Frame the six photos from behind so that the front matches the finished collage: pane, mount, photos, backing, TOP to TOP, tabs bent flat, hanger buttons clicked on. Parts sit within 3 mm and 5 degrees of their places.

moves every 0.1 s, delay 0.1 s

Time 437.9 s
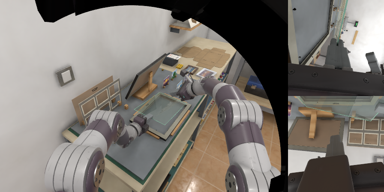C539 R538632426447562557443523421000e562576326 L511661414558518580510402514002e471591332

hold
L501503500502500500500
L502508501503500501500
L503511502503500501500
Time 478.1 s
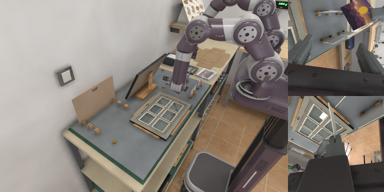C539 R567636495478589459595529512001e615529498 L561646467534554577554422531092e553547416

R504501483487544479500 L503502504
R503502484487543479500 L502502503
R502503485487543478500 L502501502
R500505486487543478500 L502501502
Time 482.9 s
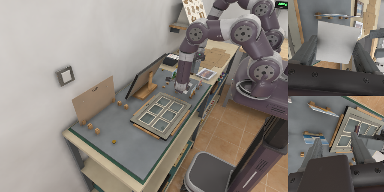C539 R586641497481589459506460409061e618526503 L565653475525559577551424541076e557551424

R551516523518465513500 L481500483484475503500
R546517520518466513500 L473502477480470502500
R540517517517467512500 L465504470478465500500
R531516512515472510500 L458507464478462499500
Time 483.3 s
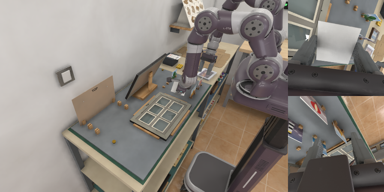C539 R607648507479594474557490418061e630527507 L554653467495577564530440575076e564542424

R521514508512477508500 L451509459479460498500
R512510504509483506500 L449510458483461497500
R505506501506490504500 L450511460488464497500
R502503500503495502500 L458511466492470496500
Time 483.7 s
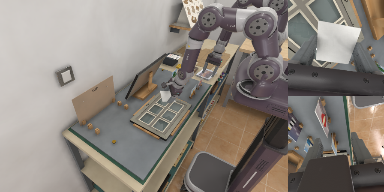C539 R615654510474595482579510439061e640532506 L534658450471591530479463590076e566538423

L470509476495479494500
L478508482497486493500
L481507484497488493500
L481506484497488493500
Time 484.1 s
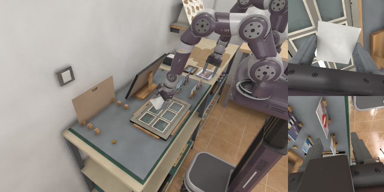C539 R615654511474595483580512442061e641533505 L521662440474595515450473582076e559542420

L481507484497488492500
L483509485497488490500
L485509486497488489500
L486509486497488490500
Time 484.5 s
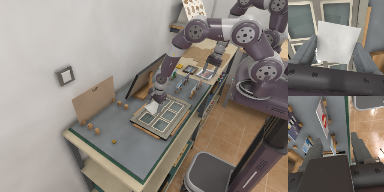C539 R615654511474595483580512442061e641533505 L512667433487599506431487571076e551549417

L488511488497488491500
L490513490497489492500
L493513493498493494500
L495512496499497497500
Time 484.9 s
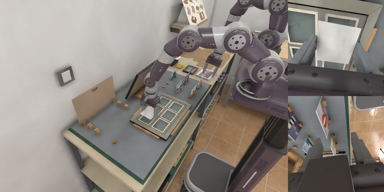C539 R615654511474595483580512442061e641533505 L507672429500600501420499560076e545558415

L498507498
hold
hold
hold
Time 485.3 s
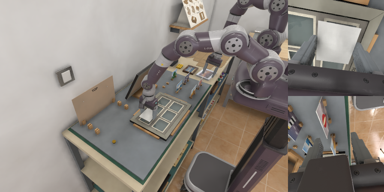C539 R615654510474595483580512442061e641533505 L507674429500600500419500559076e544560415

hold
R501500500
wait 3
R500503507500500499460 L500504500500499500500
R498508516498500497500 L498509501
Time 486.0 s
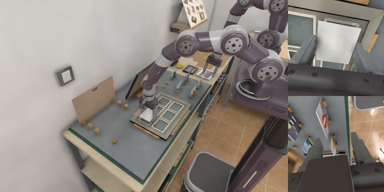C539 R615654511474595483580512442061e641533505 L507674429500600500419500559076e544560415

R496513525497499496500 L497512503
R496517530496500495500 L498513503
R497521522497500495500 L499510501500500501500
R497524511499500497500 L500506500
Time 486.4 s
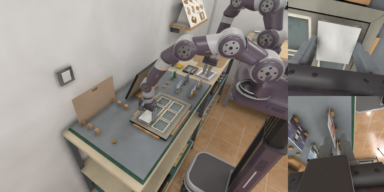C539 R613660520479595478581504442021e636538517 L505680430501600500419500558076e543566415

R497521501
R498516496
R499509496
hold
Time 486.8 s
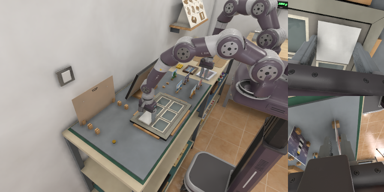C539 R612669523482596477581501442021e632547521 L505681430500600500419500558076e543567415

hold
hold
hold
L501499500
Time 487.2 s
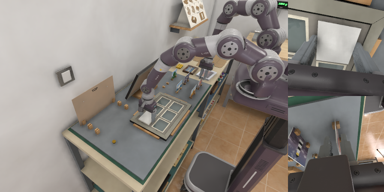C539 R611670523482596477581501442021e632548521 L505681430500600500419500558076e543567415

hold
hold
R501500500500500500478 L501499500500500500505
hold
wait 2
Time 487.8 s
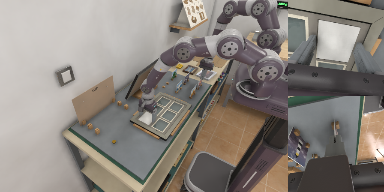C539 R612670522482596477581501442001e632548521 L505681430500600500419500558081e543567416

R500498500 L500498499
R500490500 L500493499
R500482500 L501486499
R500478500 L502483499
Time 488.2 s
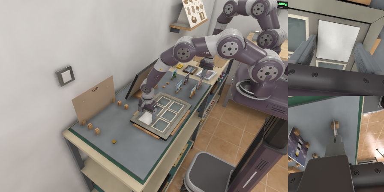C539 R612669522483596477581500442001e632547520 L505680430500600500419500558081e544566415

R500480500 L501484500
R500487500 L501490500
hold
hold
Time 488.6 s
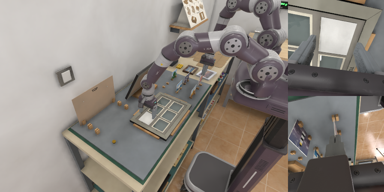C539 R612661523482596477581501442001e633540519 L505674430500600500419500558081e544561415

hold
R500492498500499501500 L502493500500501501512
R497483496500497502500 L505488501501502502500
R490476491501491504500 L507485503502505504500
